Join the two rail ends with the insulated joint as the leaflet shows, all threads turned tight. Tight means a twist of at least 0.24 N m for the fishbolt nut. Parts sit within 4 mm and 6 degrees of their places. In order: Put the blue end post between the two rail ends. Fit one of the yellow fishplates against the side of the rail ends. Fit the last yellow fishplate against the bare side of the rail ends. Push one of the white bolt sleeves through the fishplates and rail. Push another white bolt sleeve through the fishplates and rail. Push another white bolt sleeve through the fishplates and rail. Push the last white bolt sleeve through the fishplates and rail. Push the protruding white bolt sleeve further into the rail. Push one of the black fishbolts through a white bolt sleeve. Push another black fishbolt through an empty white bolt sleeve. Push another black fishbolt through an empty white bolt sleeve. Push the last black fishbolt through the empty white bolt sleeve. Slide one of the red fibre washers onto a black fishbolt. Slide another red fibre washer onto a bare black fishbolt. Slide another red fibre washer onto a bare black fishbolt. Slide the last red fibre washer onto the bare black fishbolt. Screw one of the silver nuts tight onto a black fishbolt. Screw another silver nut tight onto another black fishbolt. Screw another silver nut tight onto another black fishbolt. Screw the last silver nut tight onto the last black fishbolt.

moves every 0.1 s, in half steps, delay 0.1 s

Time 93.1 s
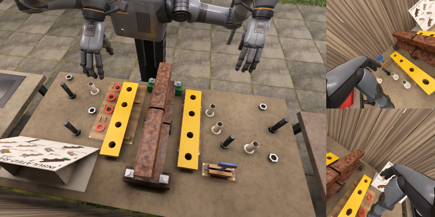C558 R447606362499600500478500402096t517487622i529606624m506607625r482607621e372580421 L575613378500600501522499597096t517513622i529394623m506393625r482393621e591626465

hold
R500496500 L500496500
R500488500e500488500 L500488500e500488500
R500476500e500476500 L500476500e500476500
R500464502e500464500 L500464502e500464500
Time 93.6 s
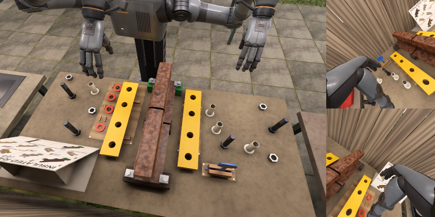C558 R447604362499600500478500402096t517487622i529606624m506607625r482607621e372578421 L575610378500600501522499597096t517513622i529394623m506393625r482393621e591623465

R500456502e500458500 L500456502e500458498
R500446500e502452500 L498446500e501452494
R500452500e502454500 L500450500e501454496
R500458500e500458500 L500458500e500458500
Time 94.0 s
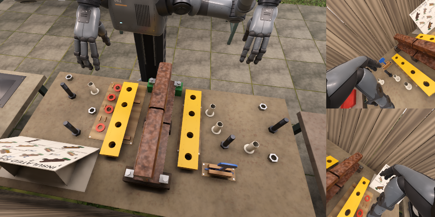C558 R447594362499600500478500402096t517487622i529606624m506607625r482607621e372570421 L574601378500600501522499597096t517513622i529394623m506393625r482393621e591616464

R500460500e500460500 L500462500e500460502
R500458500e500460500 L500458500e500458500
R500462502e500460500 L500460502e500460502
R500460502e500460500 L500460500e500460502
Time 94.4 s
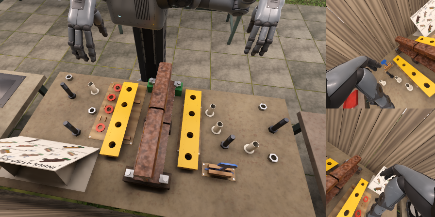C558 R447585362499600500478500402096t517487622i529606624m506607625r482607621e373561421 L575592378500600501522499597096t517513622i529394623m506393625r482393621e591607464

R500458500e500460500 L500458500e500460500
R500460500e500460500 L500460500e500460500
R500462500e500460500 L500462500e500462502
R498462500e498460500 L500462500e500462502
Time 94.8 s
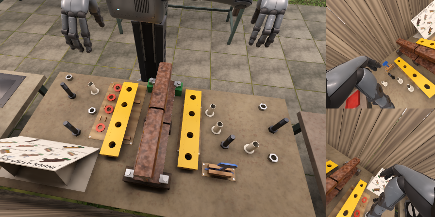C558 R447577362499600500478500402096t517487622i529606624m506607625r482607621e373553421 L575583378500600501522499597096t517513622i529394623m506393625r482393621e591598464

R498456500e500458500 L500456502e500458500
R500458500e500458500 L500458502e500458500
R500458500e500458500 L500458500e500458500
R500460500e500458500 L500460500e500458500
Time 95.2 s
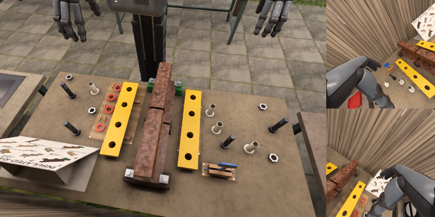C558 R447568362499600500478500402096t517487622i529606624m506607625r482607621e372544421 L575574378500600501522499597096t517513622i529394623m506393625r482393621e591589464

R500466500e498462500 L500466500e499462504
R500476502e498470500 L500476500e499472506
Re498484500 Le499484504
hold
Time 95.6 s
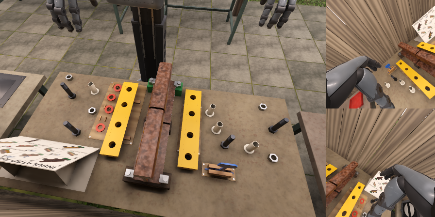C558 R447562362499600500478500402096t517487622i529606624m506607625r482607621e372535421 L575568378500600501522499597096t517513622i529394623m506393625r482393621e591581465

hold
hold
hold
hold
R500498500 B500500503
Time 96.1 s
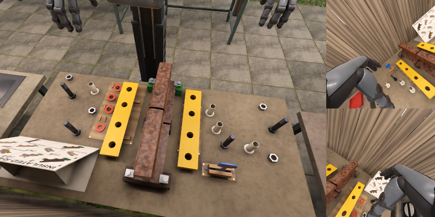C558 R447562362499600500478500402096t517487622i529606623m506607625r482607621e372535421 L575568378500600501522499597096t517513622i529394623m506393625r482393621e591581465

B500500510
B500500519
B500500528
R504498501 L503500503 B500500536
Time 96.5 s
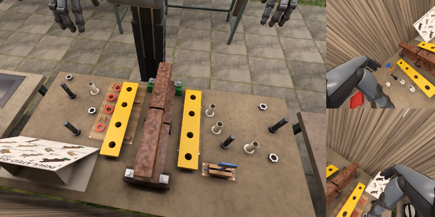C558 R451562361500600500481500402096t517487622i529606624m506607625r482607621e375535417 L578568381500600501519499598096t517513622i529394623m506393625r482393621e592581471

B500500544
B500500551
R502500500 B500500557
B500500562
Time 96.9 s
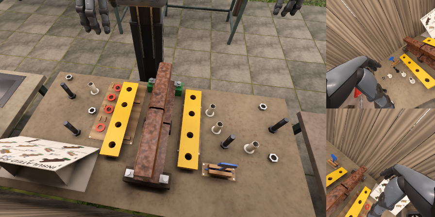C558 R468562360499600500495500400096t517487622i529606623m506607625r482607621e387535404 L592568397500600501505499600096t517513622i529394623m506393625r482393621e593581489

L501500502 B500500567
B500500573
R501498502 B500500577
B500500580
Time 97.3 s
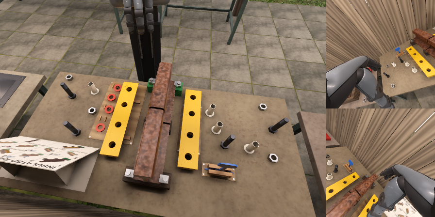C558 R491562362499600500512500401096t517487622i529606624m506607625r482607621e400535392 L605568420500600501488499599096t517513622i529394623m506393625r482393621e591581508

B500500583
L500498502 B500500585
B500500586
B500500586
